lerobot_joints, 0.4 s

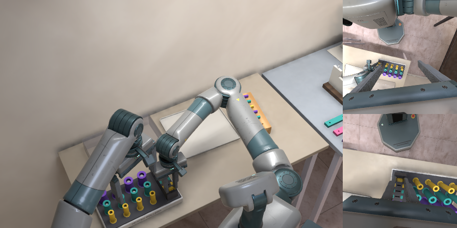R joints 100 32 -92 126 -81 87 -64, 458 -98 106, 0 0 -100, 37 93 0, 29. L joints 145 32 -88 102 144 -108 80, 370 133 488, 0 0 -100, 0 100 0, 128. Torso joints 613. Base. Camera -198 573 1550, 46 -49 -74, -76 -65 -4
{"right_j1.pos": 100.4, "right_j2.pos": 31.6, "right_j3.pos": -92.2, "right_j4.pos": 126.1, "right_j5.pos": -81.0, "right_j6.pos": 87.4, "right_j7.pos": -64.0, "right_grip.pos": 22, "left_j1.pos": 144.6, "left_j2.pos": 31.9, "left_j3.pos": -87.6, "left_j4.pos": 101.5, "left_j5.pos": 143.7, "left_j6.pos": -107.7, "left_j7.pos": 79.9, "left_grip.pos": 100, "t1.pos": 613.3, "forward.pos": 0.0, "left.pos": 0.0, "turn_left.pos": 0.0}

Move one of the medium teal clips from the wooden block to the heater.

{"right_j1.pos": 104.0, "right_j2.pos": 42.7, "right_j3.pos": -89.7, "right_j4.pos": 129.3, "right_j5.pos": -76.0, "right_j6.pos": 91.0, "right_j7.pos": -70.1, "right_grip.pos": 22, "left_j1.pos": 144.6, "left_j2.pos": 31.8, "left_j3.pos": -87.6, "left_j4.pos": 101.6, "left_j5.pos": 143.7, "left_j6.pos": -107.6, "left_j7.pos": 79.9, "left_grip.pos": 100, "t1.pos": 613.7, "forward.pos": -0.1, "left.pos": 0.0, "turn_left.pos": 0.0}
